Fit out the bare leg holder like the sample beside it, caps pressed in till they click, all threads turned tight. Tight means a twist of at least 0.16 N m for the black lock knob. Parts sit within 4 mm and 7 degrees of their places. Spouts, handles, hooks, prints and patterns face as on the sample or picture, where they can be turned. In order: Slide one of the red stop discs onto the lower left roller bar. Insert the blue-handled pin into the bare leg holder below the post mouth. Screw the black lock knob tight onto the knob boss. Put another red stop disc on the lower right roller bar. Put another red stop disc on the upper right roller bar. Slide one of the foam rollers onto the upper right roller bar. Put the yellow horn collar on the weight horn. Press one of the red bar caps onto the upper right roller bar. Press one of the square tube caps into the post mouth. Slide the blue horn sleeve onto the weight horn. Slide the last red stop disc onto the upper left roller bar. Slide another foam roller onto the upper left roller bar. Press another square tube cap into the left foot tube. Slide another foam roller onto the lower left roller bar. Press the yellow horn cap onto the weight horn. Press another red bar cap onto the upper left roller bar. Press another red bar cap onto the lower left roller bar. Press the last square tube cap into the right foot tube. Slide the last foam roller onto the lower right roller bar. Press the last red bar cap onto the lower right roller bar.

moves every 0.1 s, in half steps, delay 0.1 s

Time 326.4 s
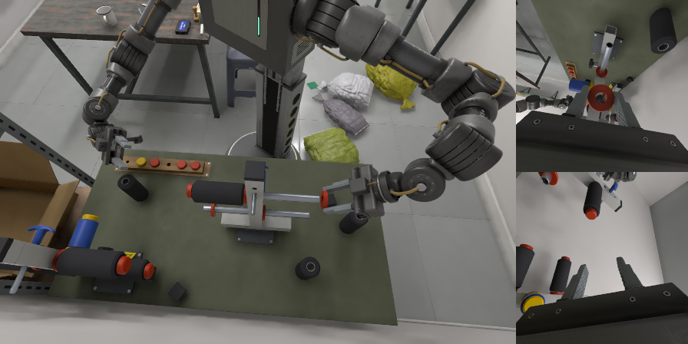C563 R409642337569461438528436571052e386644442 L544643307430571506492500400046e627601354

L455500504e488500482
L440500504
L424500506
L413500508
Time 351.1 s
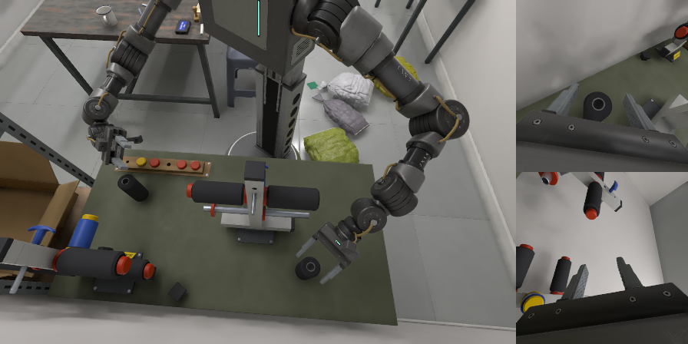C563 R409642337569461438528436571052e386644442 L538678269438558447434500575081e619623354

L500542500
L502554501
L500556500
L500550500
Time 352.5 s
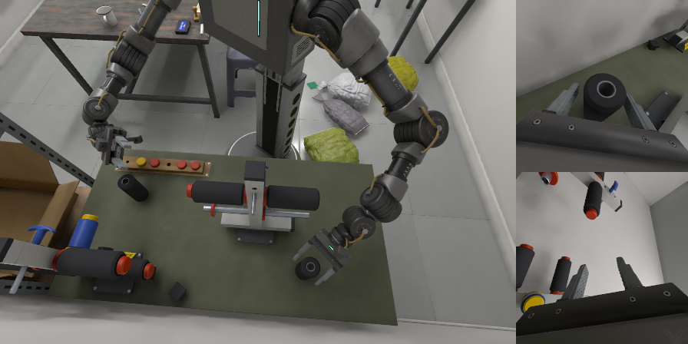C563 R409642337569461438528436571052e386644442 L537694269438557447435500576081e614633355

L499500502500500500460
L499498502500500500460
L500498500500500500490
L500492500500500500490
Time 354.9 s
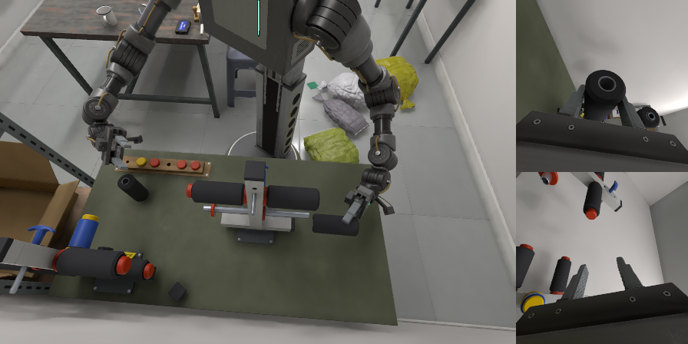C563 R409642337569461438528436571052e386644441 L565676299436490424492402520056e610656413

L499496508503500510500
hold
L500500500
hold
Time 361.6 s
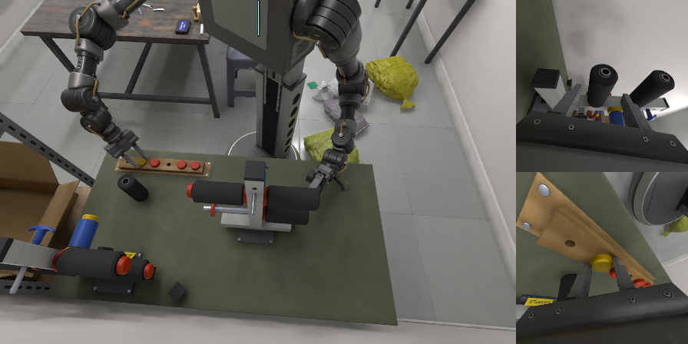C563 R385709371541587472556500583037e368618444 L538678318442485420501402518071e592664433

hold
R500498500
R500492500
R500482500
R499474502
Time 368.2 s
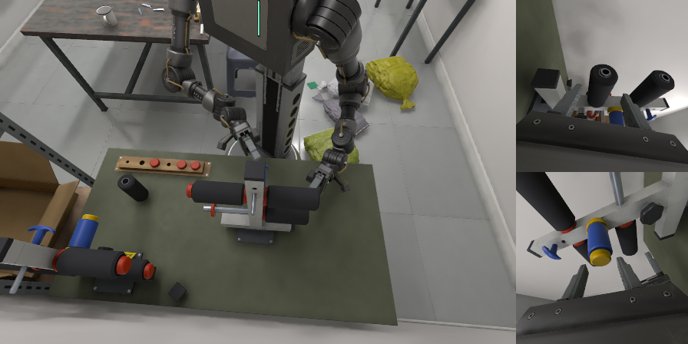C563 R503658343543491410517598499052e423667443 L538678318442485420501402518071e592664433

R497500518
R499500508
hold
hold
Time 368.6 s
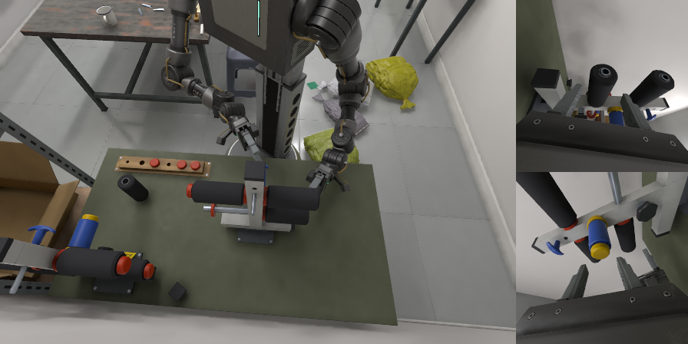C563 R502659347543491410517598499052e421668446 L538678318442485420501402518071e592664433

hold
R496500500
R483504504500502496500
R461510512503504488500e492514540
R434518525505508478500e488526573
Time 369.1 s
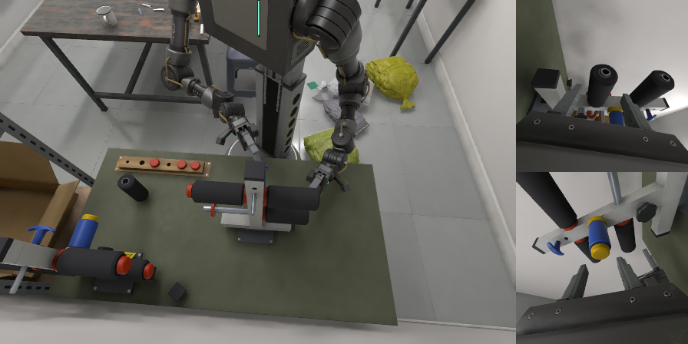C563 R501659347542491410518598499052e421669447 L538678318442485420501402518071e592664433

R404526541507510473500e481530605
R379532559506512468500e477528631
R360538579506514468500e476520654
R352540600504514469500e478510672
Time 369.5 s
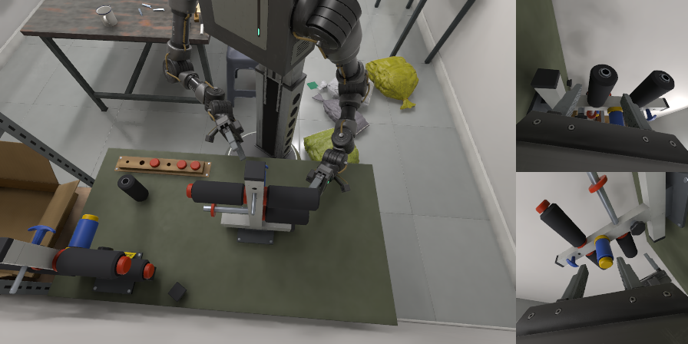C563 R483664354535488407535594501052e417674466 L538678318442485420501402518071e592664433

R353532617502512475500e477492679
R364522628502510479500e479474675
R379512634502506486500e477458668
R401500628500500489500e477448646
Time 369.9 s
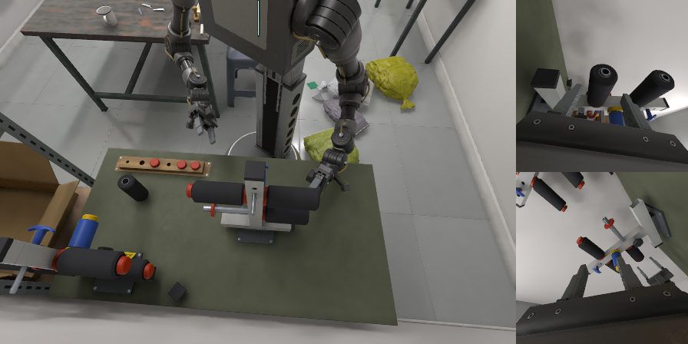C563 R454670377524486404552586501052e411673501 L538678318442485420501402518071e592664433

R423490616499496493500e478442623
R446486597500494496500e482444596
R467486571501494498500e487454570
R482488544e490468541
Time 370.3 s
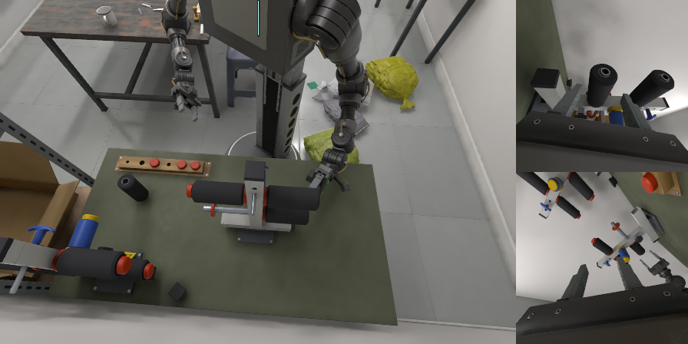C563 R437669401525485404556583502052e407661527 L538678318442485420501402518071e592664433

R492492520498498499500e494484519
Re500496504
hold
hold
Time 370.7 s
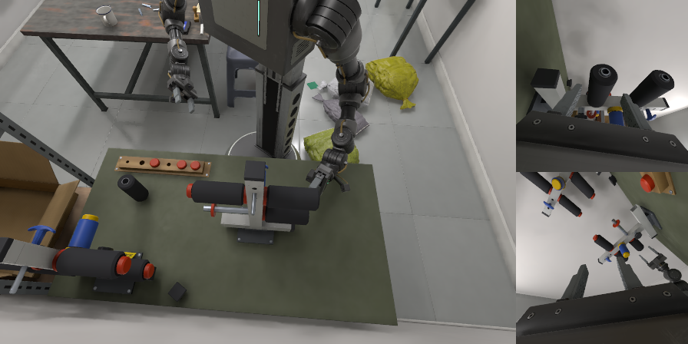C563 R434668406527485405557582503052e405657533 L538678318442485420501402518071e592664433

hold
L491502518497502492487e501496513
L479506541495506481500e510486523
L459510574490514466500e524472538
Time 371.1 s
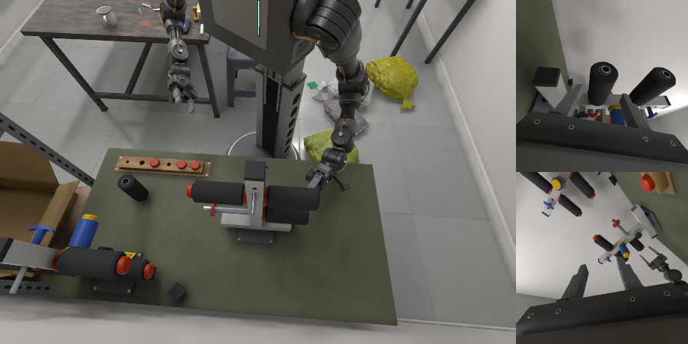C563 R434668406527485405557582503052e405657533 L537678320441486421498402519061e592664433

R499500502 L441512597486520455500e531462541
L420514606482524449500
L407514601480526449500
L394514591480528449500
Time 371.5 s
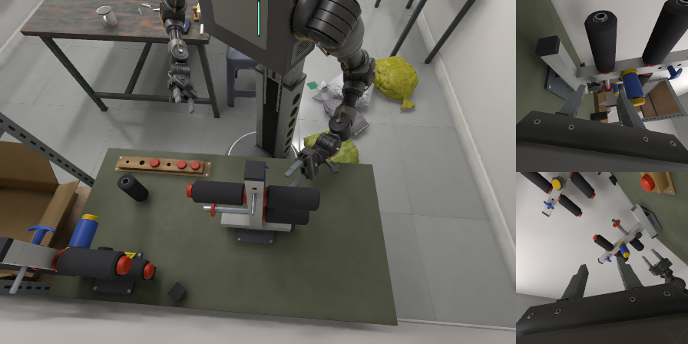C563 R434668407527485405557582503052e405657533 L524681338428500430471409530058e596657441

L384512578477530450500
L377510564476532453500
L370510553475536455500
L369510542474538457500
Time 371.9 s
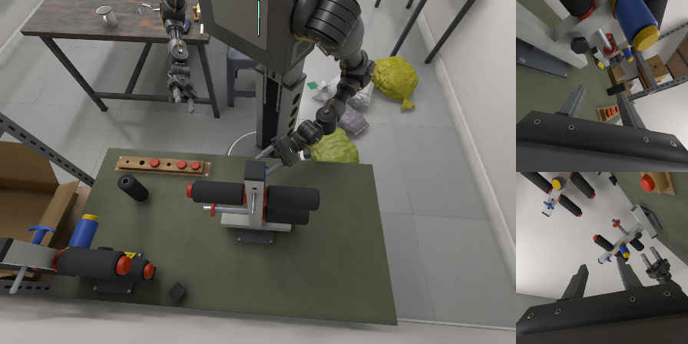C563 R434668406527485405557582503052e405657533 L500683353418516445451430552058e595658442

L368510533472540458500e435560437
L367512526472542463500e421564425
L366512521471542465500e411562410
L367516519472544467500e407558395
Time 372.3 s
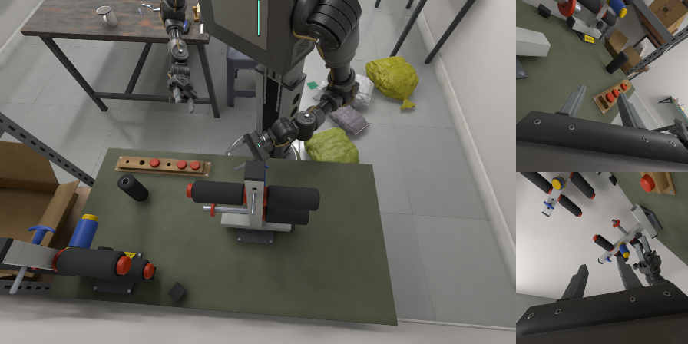C563 R434668406527485405557582503052e405657533 L473686360412532464453456577058e583669430

L368518518472546469500e398548383
L368522516473548472500e393536377
L370524518472550473500e386522376
L374530522472550478500e387508385
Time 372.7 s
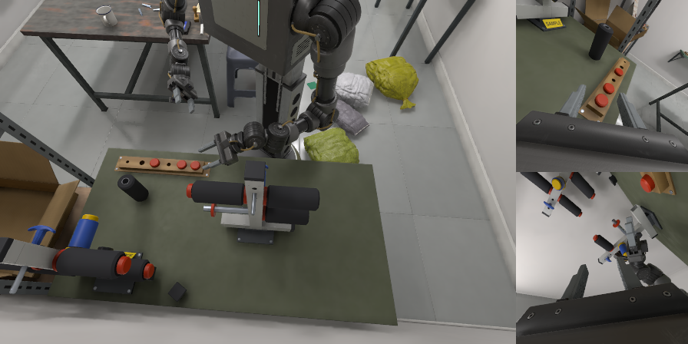C563 R434668406527485405557582503052e405657533 L446690363412545485475482595058e563679408

L384534524475548481500e391496402
L413530523482538486500
L440522519489526491500
L472512510495514496500
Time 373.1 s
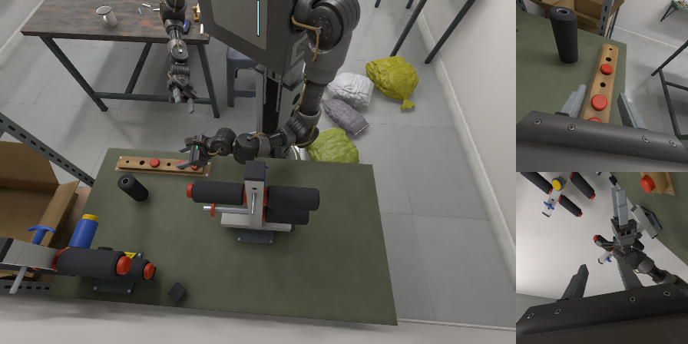C563 R434668406527485405557582503052e405657533 L425696368417555503503499600058e542680389

hold
L500500500
L500500500
hold
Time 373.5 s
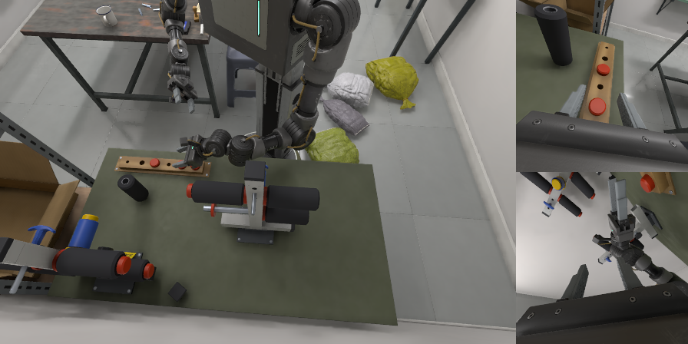C563 R434668406527485405557582503052e405657533 L423697369417556505507501600058e538679386

L500506500
L500518500e511498483
L500534500e518496473
L502546496e521496470
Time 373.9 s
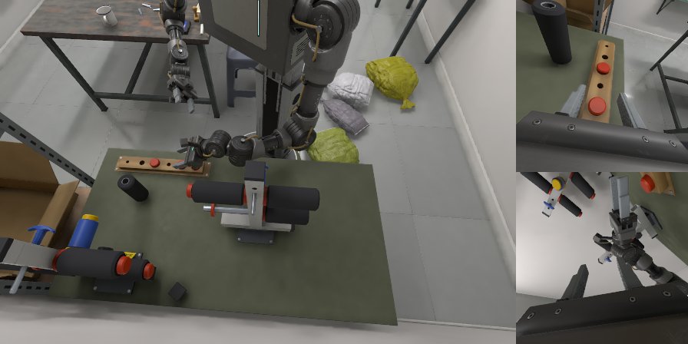C563 R434668407527485405557582503052e405657533 L423699369417556505507500600058e539679385

L503546499502500501500e516496476
L503536499e512496481
L500522500e507496488
Le502498494
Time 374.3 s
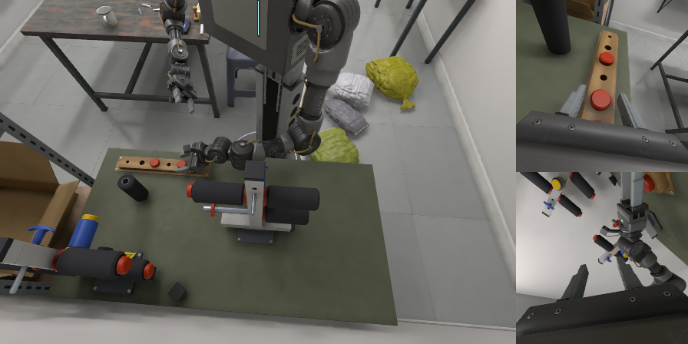C563 R434668406527485405557582503052e405657533 L423707369417556506507500600058e542678380

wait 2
L500500500500500500460
L500500500500500500460
L500500500500500500460
L500498500500500500460
